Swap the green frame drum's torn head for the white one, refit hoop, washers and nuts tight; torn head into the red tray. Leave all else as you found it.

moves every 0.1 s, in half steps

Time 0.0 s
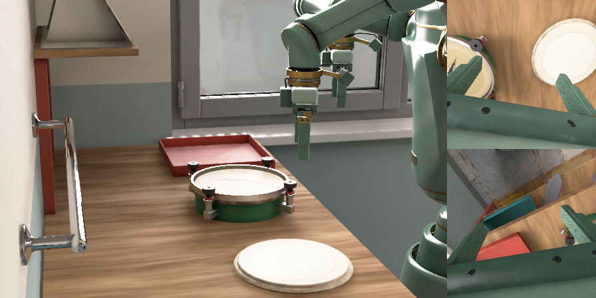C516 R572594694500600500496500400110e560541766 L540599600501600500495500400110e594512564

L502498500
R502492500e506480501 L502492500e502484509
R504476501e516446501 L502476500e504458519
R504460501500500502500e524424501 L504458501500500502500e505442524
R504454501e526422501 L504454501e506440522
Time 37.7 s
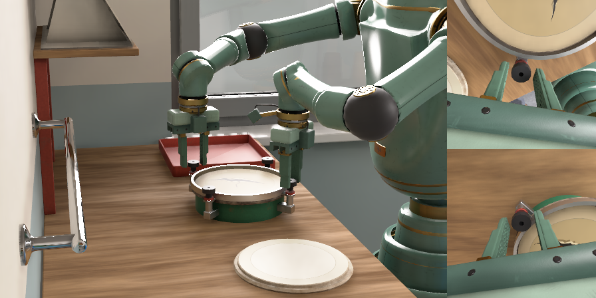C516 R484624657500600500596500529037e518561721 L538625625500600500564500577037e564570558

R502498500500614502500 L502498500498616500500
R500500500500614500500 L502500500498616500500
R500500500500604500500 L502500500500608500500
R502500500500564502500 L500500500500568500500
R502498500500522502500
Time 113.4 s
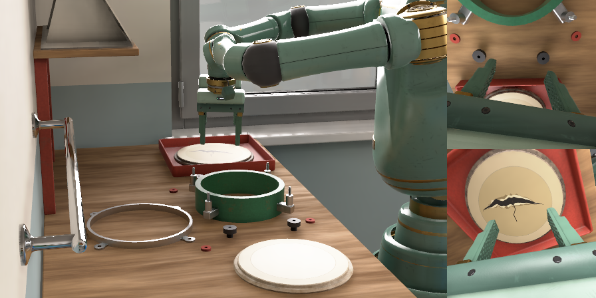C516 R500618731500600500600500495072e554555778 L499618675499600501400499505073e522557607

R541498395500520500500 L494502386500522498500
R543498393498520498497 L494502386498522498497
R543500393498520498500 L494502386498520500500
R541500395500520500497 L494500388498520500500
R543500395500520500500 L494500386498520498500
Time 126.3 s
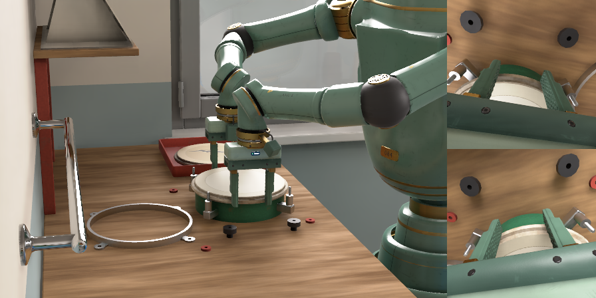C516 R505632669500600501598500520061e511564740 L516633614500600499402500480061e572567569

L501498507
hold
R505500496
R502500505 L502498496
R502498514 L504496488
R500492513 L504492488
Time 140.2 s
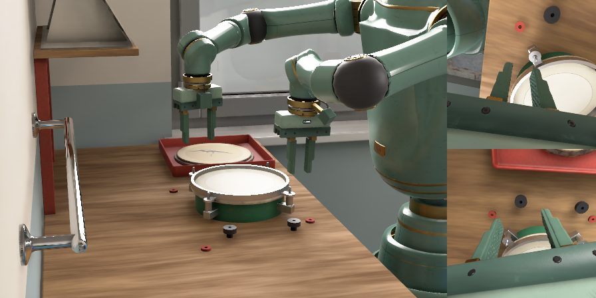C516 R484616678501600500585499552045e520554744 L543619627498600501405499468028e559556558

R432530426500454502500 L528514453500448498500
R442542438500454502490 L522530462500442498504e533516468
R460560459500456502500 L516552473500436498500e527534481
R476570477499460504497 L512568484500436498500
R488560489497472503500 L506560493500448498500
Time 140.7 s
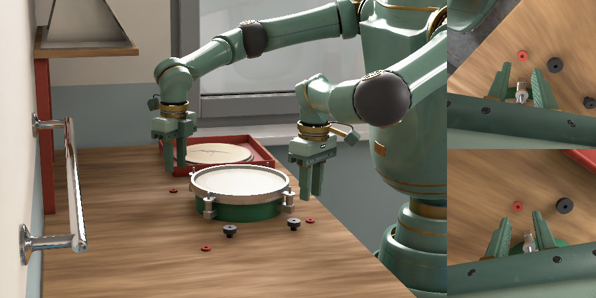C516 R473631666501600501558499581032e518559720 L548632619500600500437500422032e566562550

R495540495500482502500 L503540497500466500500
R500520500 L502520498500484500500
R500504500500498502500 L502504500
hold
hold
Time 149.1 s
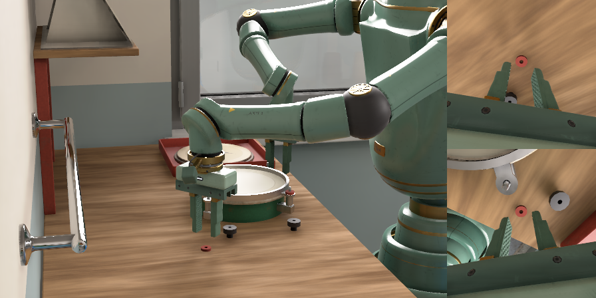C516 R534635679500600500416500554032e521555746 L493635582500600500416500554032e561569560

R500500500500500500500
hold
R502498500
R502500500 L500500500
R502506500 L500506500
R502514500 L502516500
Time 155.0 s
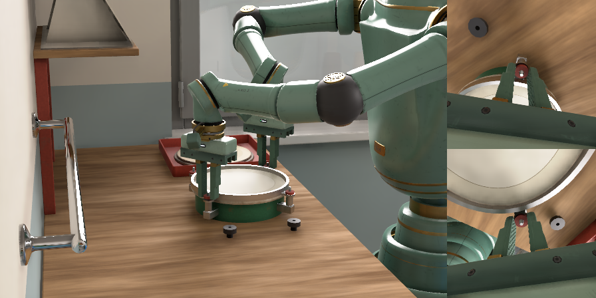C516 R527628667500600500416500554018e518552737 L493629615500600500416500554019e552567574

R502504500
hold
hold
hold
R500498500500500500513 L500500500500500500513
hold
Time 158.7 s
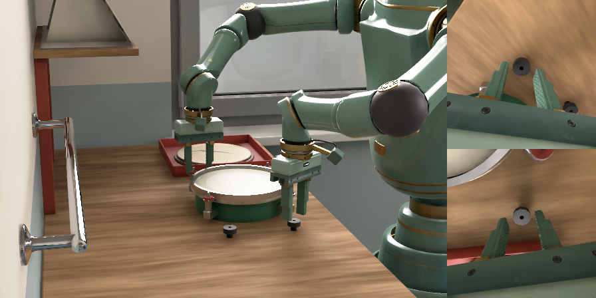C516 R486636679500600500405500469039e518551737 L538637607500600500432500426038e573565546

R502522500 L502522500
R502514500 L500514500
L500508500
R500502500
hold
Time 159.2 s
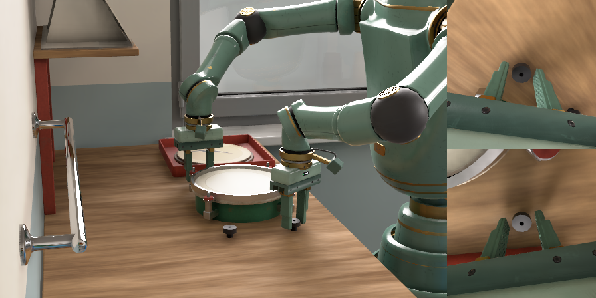C516 R486640679500600500405500469039e518553736 L538641607500600500432500426038e573568547

hold
hold
R502498500500500500482 L500498500500500500484
hold
hold
hold
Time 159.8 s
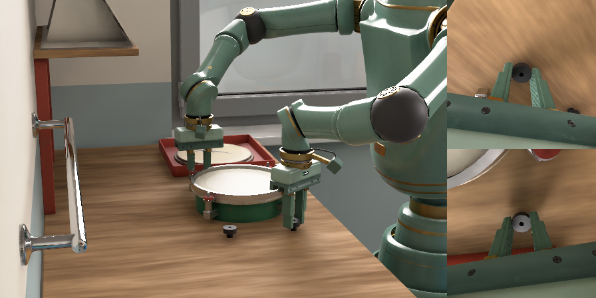C516 R486640679500600500405500469025e518553736 L538641607500600500432500427027e573568547

R500492500500494500500 L502492500500494500493
R500482500500484500495 L502480502500482500504
R500464500500466500500 L502462502502460500500
R500442498500442500500 L502442500502432500500
R501428494500422500500 L502428502500412500500
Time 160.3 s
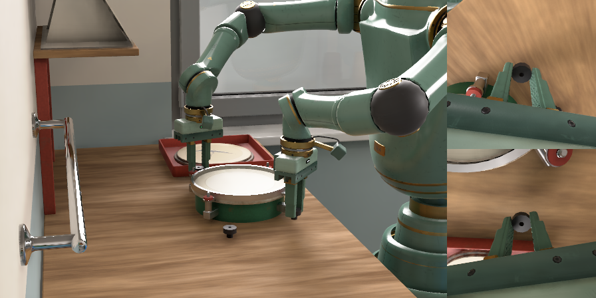C516 R486635679500600500413500451025e518547737 L538635607499600500451500413027e573563545

R500424490500410500500 L500422508500400498500
R497436477500402498500 L498432520502396498500
R493452456500398498500 L496452536502398500500
R491468437500398500500 L495472550500404500500
R489482426500400500500 L495484560500410498500
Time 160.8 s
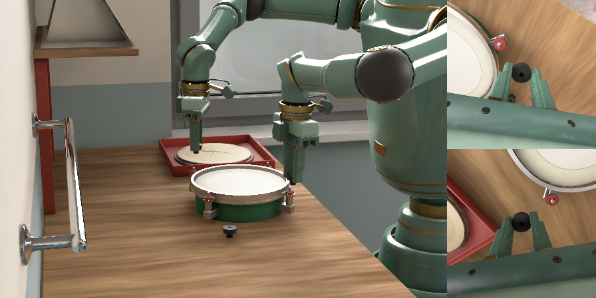C516 R485617669500600500495500400025e517537730 L538618615500600500550500413027e565550550

R492490433500416500500 L497492554502426500500
R495494448500440502500 L496494540502446500500
R496496471500464502500 L497496524502470500500
R498498489 L500498510502488500500
hold
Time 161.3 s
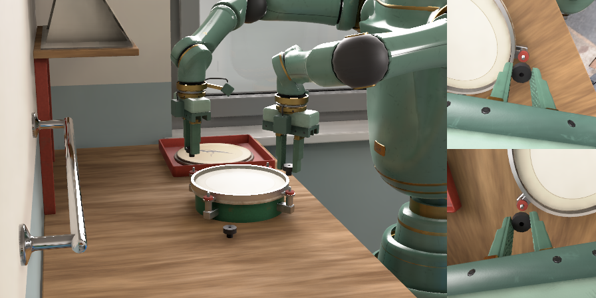C516 R483616658500600500543500410025e517537718 L536617624500600500581500442027e558547557

hold
hold
R502504500 L502504500
R502510500 L504512501
R504520501 L504520501
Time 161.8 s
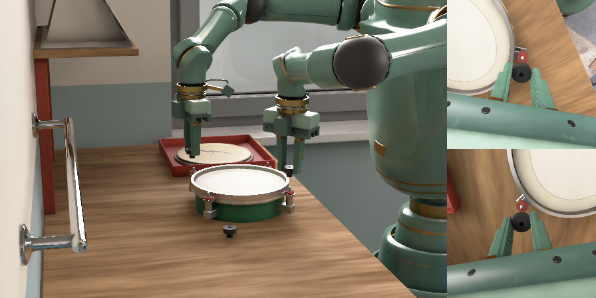C516 R483617658500600500542500409025e517538718 L537618624500600500582500442027e558548557

R504524501 L504524501
R504520501 L503522503
R504514501 L503514503
L502506500
hold
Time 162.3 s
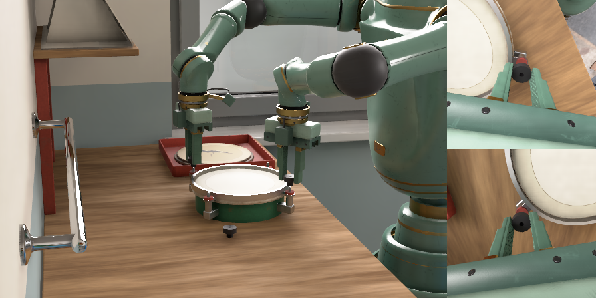C516 R484622658500600500542500409025e516541718 L537623624500600500582500442027e558551557

hold
R500500500500498500500
hold
hold
L502500500
R502500498 L502502500
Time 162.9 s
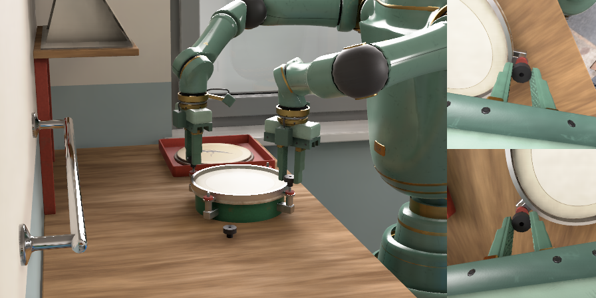C516 R484622658500600500543500410025e516541717 L537623624500600500582500442027e558551557

R502504498 L502506500
R502508500 L500508500
R502510500 L500508500
R502508500 L500506500
R502502500
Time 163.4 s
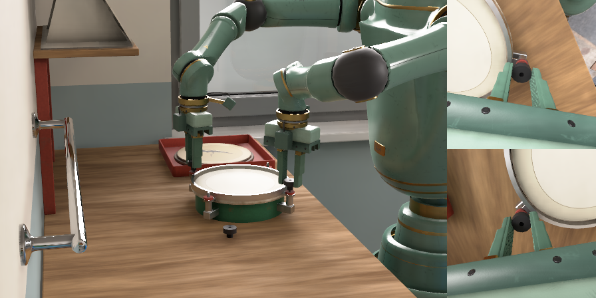C516 R484624658500600500543500410025e516542717 L537625624500600500582500442027e558552557

hold
hold
R502502500500550500500 L502502500500550502500
R502502500500600500500 L502502500498598502500
R502502500500618500500 L502502500498616500500e505522497
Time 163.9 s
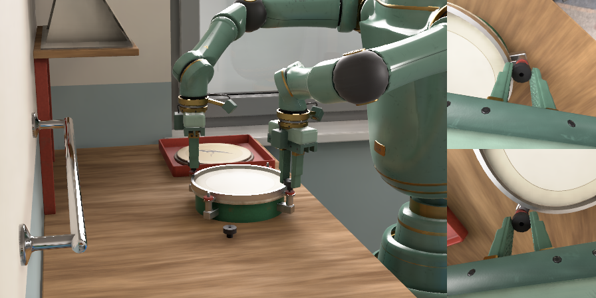C516 R484624658500600500496500400025e516543717 L537625624499600500546500411027e559554557

R502502500500618500500 L502502500498618500500
R502502500500618502500 L502502500498618500500
R502502500500618502500 L502502500498618500500
R502502502500618500500 L502502500498618500500
R502502502500618500500 L502502500498618500500e506522501
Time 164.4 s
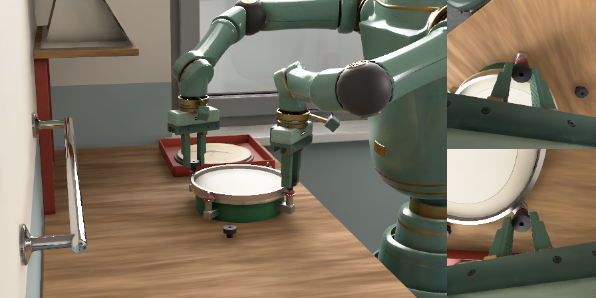C516 R484624657500600500409500459025e516545718 L537625624500600501440501420027e560559557

R502502500500618500500 L502502500498618502500
R502502500500620500500 L502502498498620502500
R502502500500618502500 L502502498498618502500
R502502502500618502500 L500502500498618502500
R502502502500618500500 L500502500498618502500e505522503
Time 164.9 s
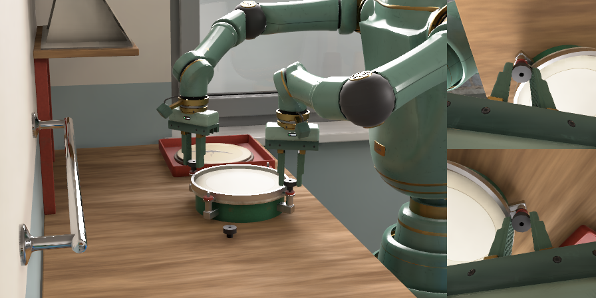C516 R484624658500600500417500556025e516547719 L537625624500600501400500508027e562563557

R502502500500618500500 L500502500498618502500
R502502500500618500500 L502502500498618502500
R502502500500616500500 L502502500498616502500
R502502500500618500500 L500502500498618500500e508524502
R502502500500618500500 L500500500498618500500
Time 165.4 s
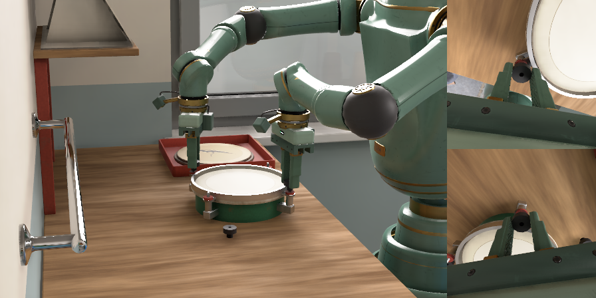C516 R484624658500600500514500599025e517551720 L537625624500600500463500593027e563568557

R502502498500618502500 L502500500498618500500
R502502498500618502500 L502502500498618500500
R502502498500618500500 L502502500498618500500
R502502498500618500500 L500502500500616500500e509524504
R502502498500618500500 L500502500500616500500
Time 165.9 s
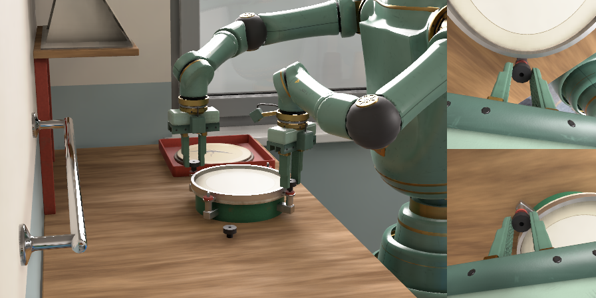C516 R484624658500600500598500519025e517555721 L537625624500600500576500565027e565573558

R502502498500618500500 L502502500500618502500
R502502498500618502500 L502502500498618502500
R502502498500608502500 L502500500498608500500e509522508
R500502498500568500500 L502500500500568500500
R500502498500526500500 L502500500500524500500
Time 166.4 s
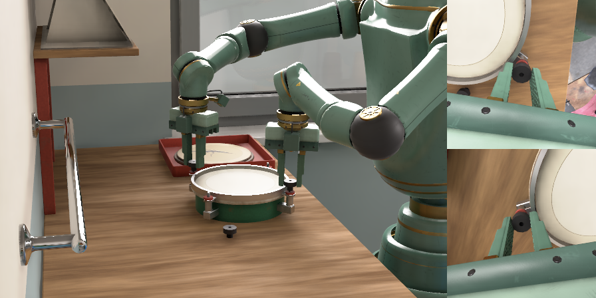C516 R484624658500600500579500439025e518559721 L537625624500600500599500485027e567579559

hold
hold
R502502500500450500512 L500500500500450500511
R502502500500400500500 L500500500502400500500
R500500500500384500500 L500500500502384500500
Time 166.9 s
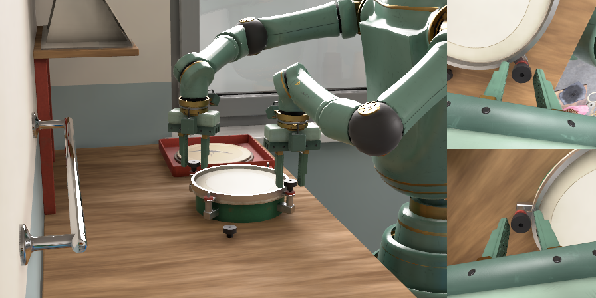C516 R484625658500600500598500481037e518558721 L537626624500600500595500532038e566577558

R500498500500382500500 L502498500502382500500
R500498500500382500500 L502498500502382500500e495484497
R500498500500382500500 L500500500500382500500
R500498500500384500500 L500500500500384498500
R500498500500382498500 L502498502502382500500
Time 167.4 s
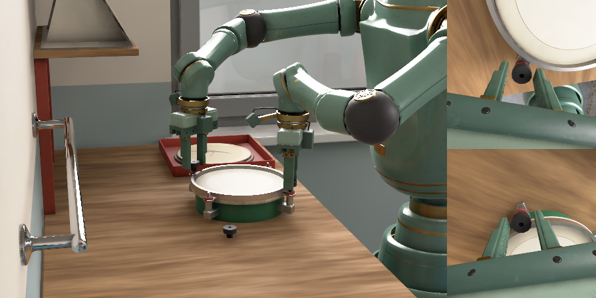C516 R484625658500600500568500573037e517553721 L537626624500600500523500597038e564571557

R502498500500384498500 L502498500502384500500
R502498500500384500500 L502498500502384500500e497488497
R502498500500384500500 L500500500500384500500
R500498500500382500500 L500500500500384500500
R500500500500382500500 L500498500502382500500
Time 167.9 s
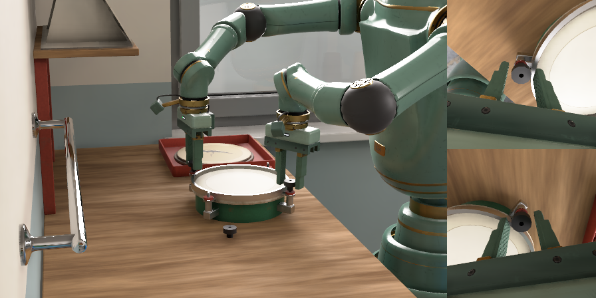C516 R484625658500600500464500593037e517549720 L537626624500600500423500564038e563566557

R500498500500382500500 L502498500502382500500
R500498500500384498500 L502498500502384500500
R502500500500384498500 L502500500502384498500e496488501
R502498500500384500500 L500500500502384498500
R500498500500384500500 L500500500500382500500
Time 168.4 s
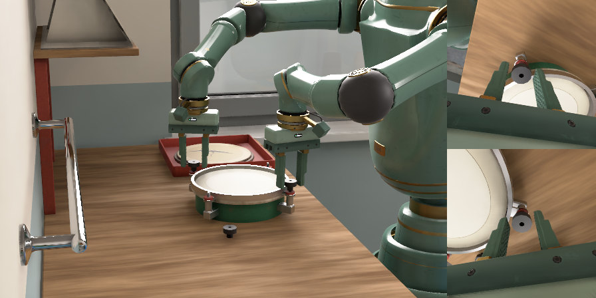C516 R484625658500600500400500497037e516546719 L537626624500600500414500448038e561562557

R500498500500384500500 L502498502500382500500
R502500500500382498500 L502498500502384500500
R502498500500382498500 L500498500502384500500e496486499
R500498500500382500500 L500498500502382500500
R500498500500384500500 L502498500502384500500
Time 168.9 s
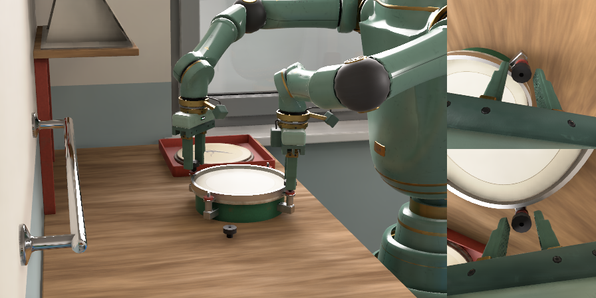C516 R484625657500600500450500414037e516543718 L537626624499600500498500400038e559557557

R502498500500392500500 L502498500502392500500
R502498502500432500500 L502500500502432498500
hold
R500500500 L500500500500496500500
L500498500
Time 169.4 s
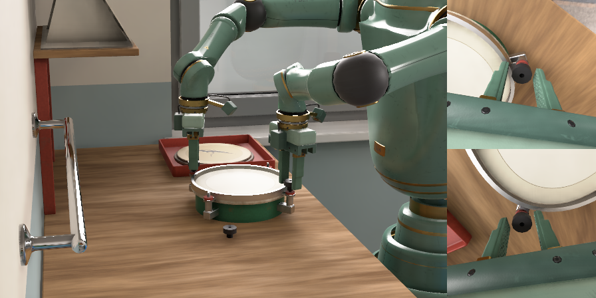C516 R484625658500600500499500400037e516542717 L537626624500600500549500413038e559554557

R500498500500500500500
R500498500
hold
R502500500500508500485 L502500500500510500484
R502500500500550500500 L502500500500550500500e504514499
R502498500500594500500 L500500500498594500500
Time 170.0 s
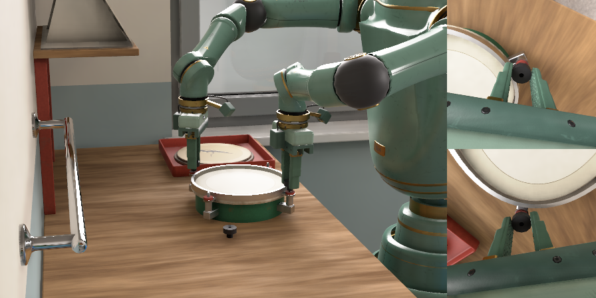C516 R484625658500600500483500401026e516543717 L537626624500600500534500406027e559555557

R502498500500614500500 L500500500498614500500
R502498500500616500493 L500500500498616502493
R502498500500618500504 L502500500500618502500
R502498500500618500500 L502500500498618500500e506522499
R502500500500616502500 L502500500498616500500
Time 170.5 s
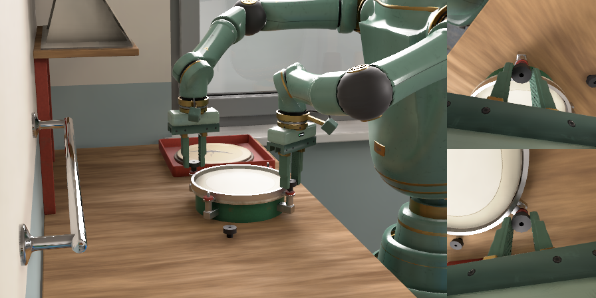C516 R484625658500600500402500481026e516545718 L537626624500600500424500436027e561560557

R502500500500618502500 L500500500498618502500
R502500500500618500500 L500500500498616502500
R502500500500616500500 L500500500498616502500
R502500500500616502500 L502500500498618502500
R502500500500618502500 L502500500500618502500
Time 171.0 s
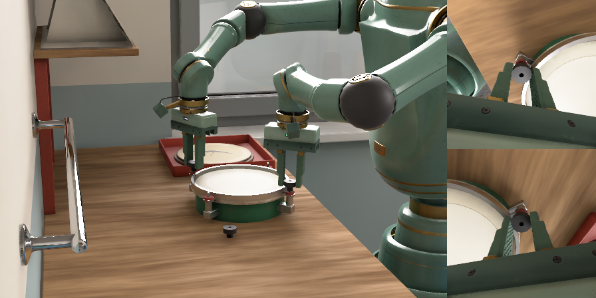C516 R484625658500600500440500580026e516547719 L537626624500600500409500541027e562564557

R502500500500618500500 L502500500500618502500e511524498
R502500500500616500500 L502500500500618502500
R500500500500618500500 L502500500500618500500
R500500500500618500500 L502500500498618500500
R500500500500616500500 L502500500498616502500
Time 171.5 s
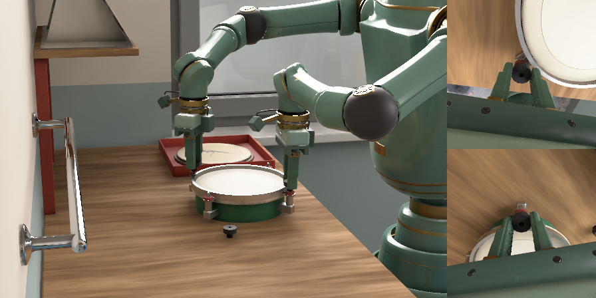C516 R484625658500600500546500589026e517551720 L537626624500600500497500600027e564569557

R500500500500618502500 L502500500500616500500e509524504
R502500500500616502500 L502500500498616500500
R502500500500616500500 L502500500498616500500
R502500500500618500500 L502500500498618500500
R502500500500618500500 L502500500498618502500
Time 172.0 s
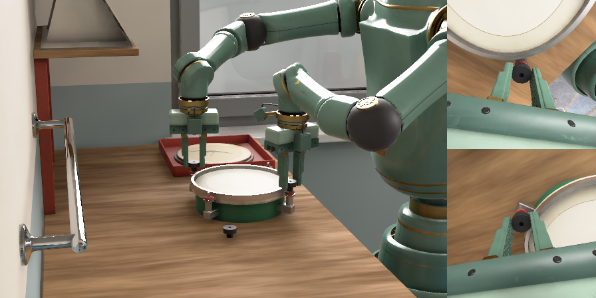C516 R484625658500600500600500497026e517555721 L537626624500600500589500546027e566574558

R502500500500618500500 L502500500500616502500e509524506
R500500500500608502500 L500500500498608500500
R500500500500566502500 L500500500498568500500
L500500500500524500500
R500500500500504500500
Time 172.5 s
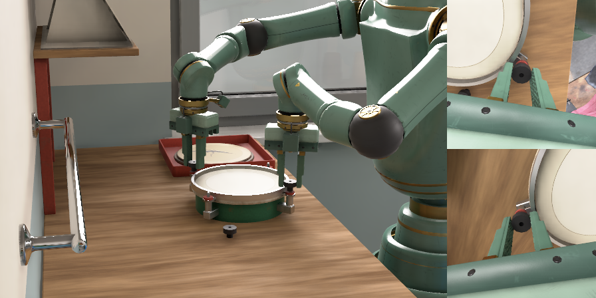C516 R484625658500600500578500438026e518558721 L537626624500600500599500484027e567578559

L502500500500500500504
hold
hold
hold
R500500500500450500511 L502500500502450500510
R500500500500400500500 L502500500502400500500
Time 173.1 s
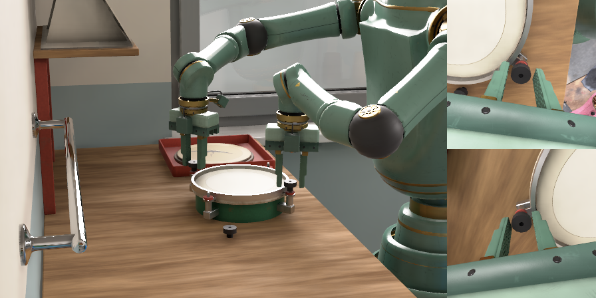C516 R484625658500600500587500450037e518558721 L538626624500600500600500499037e567577559

R502498498500384500500 L500498500500384500500e495484497
R502498498500382500500 L500498500500382500500
R502498500500382498500 L500498500500382500500
R502498500500382498500 L500498500500382500500
R500498500500384500500 L500498500502384500500
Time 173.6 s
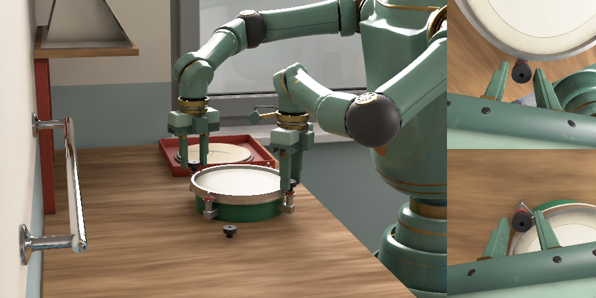C516 R484625658500600500583500556037e517553720 L537626624500600500544500590037e565572558

R500498500500382500500 L502498500502384500500e497488497
R502498500500384500500 L502498500500384500500
R502498500500384500500 L500500500500382500500
R500498500500382500500 L500500502502382500500
R500500500500382500500 L502498500502384500500
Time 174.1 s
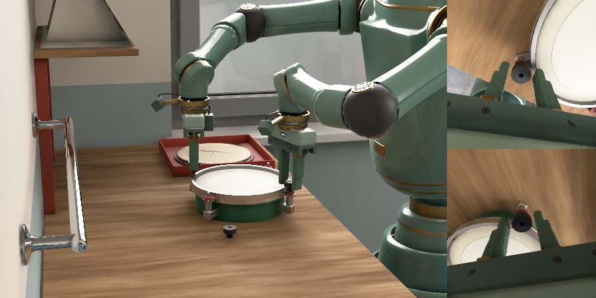C516 R484625657500600500485500599037e517549719 L537626624500600500439500579037e563567557

R500498502500384500500 L502498500500384500500
R502498500500384498500 L500498500500384500500e494486501
R502500500500382498500 L500498500502382500500
R500498500500382500500 L502500500502382500500
R500498500500384500500 L500498500502384498500
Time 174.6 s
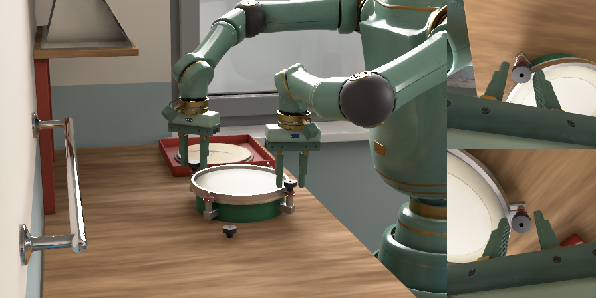C516 R484625658500600500405500530037e516546718 L537626624499600500402499479037e561563557

R502498500500382500500 L502498500502382498500
R502498500500384500500 L502500500500384500500
R500498500500384500500 L502500500500384500500e493486503
R500498500500384498500 L500498500502382500500
R500498500500384498500 L500498500502384500500
